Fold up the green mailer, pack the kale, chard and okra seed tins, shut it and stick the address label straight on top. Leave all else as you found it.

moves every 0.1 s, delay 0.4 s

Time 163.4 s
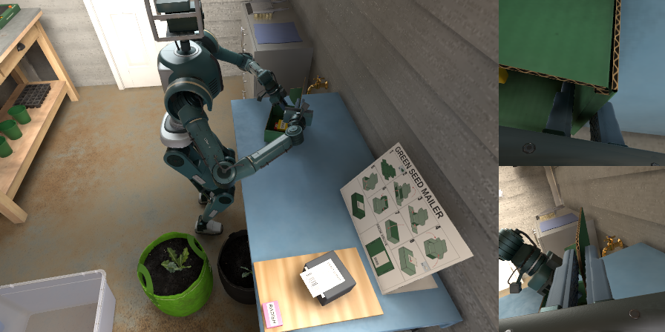C549 R556686497523500597597501477009e479699407 L551738546558581487523500597016e494712622

L501503500500500500484
hold
hold
L501503501500500499500
R500500500499499497500
R496501501496499485500e497512504
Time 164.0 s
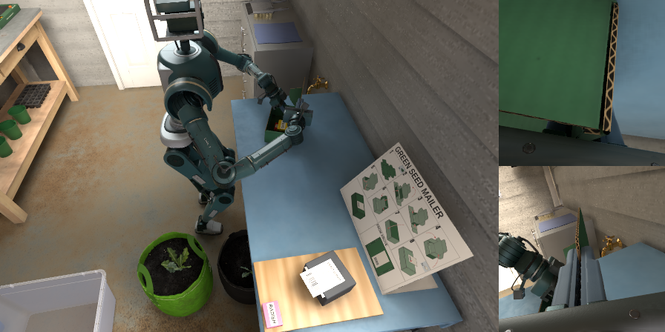C549 R556687497523500597597501477002e478699407 L552742546559579485524500597014e492714622

R491503502493500471500
R489505502492500464500 L501506500
R490506502492499463500 L501509500
R492508502491499463500
R493509501491499463500
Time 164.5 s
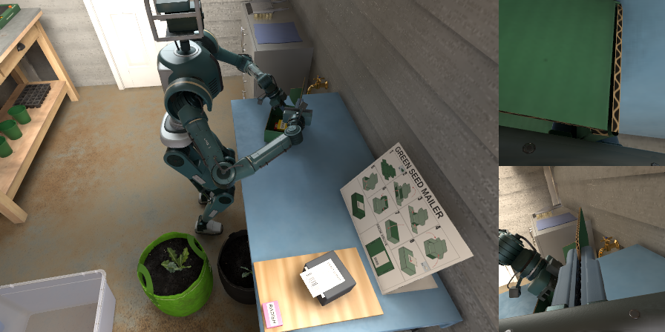C549 R555687497524501597597492476002e478701408 L552742546559579487523499597009e493714621

R494510501491499463500
R495510501492499464500
R497511500492500463500e494515508 L501510500
R498511500491500462500
R500511499491500463500
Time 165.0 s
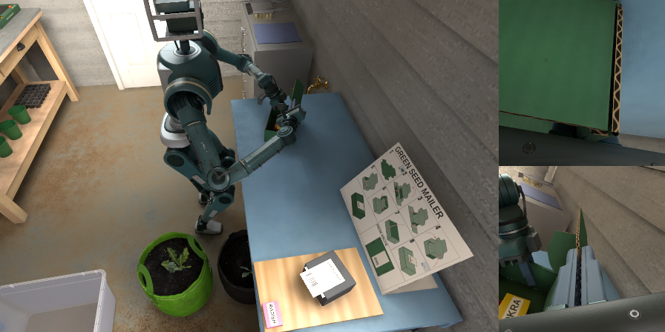C549 R549689499524500597574435482002e473709410 L552742546560579487523499597009e493714621

R502511499491500463500
R503511498491500462500
R505510498491500462500
R507509497491500463500
R508508497492500463500e501510512
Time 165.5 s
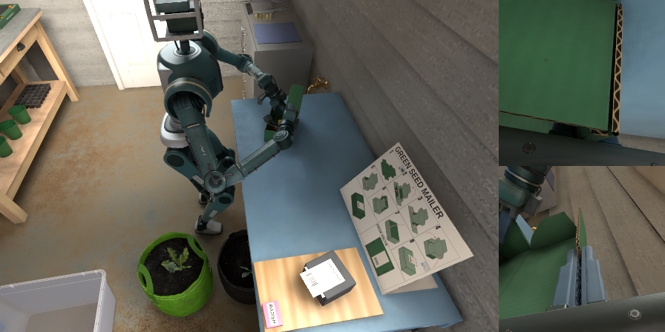C549 R546696500524500597509400498002e469718414 L552742546560579487523499597009e493714621

R509507496492500462500
R508505496493500468500
R502498498500500496500
R496489500508500526510
R493485500511500541507
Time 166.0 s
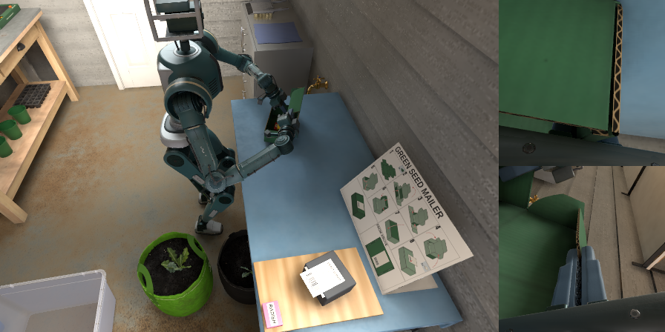C549 R548703499523501597444418514002e468726422 L552742546559579486523500597009e493714621

R494487501512500545516
R497487502511500545500e502482482
R498487499510499543521e503480482
R497489488508500533500e496483483
R495493476505500521500e488486484
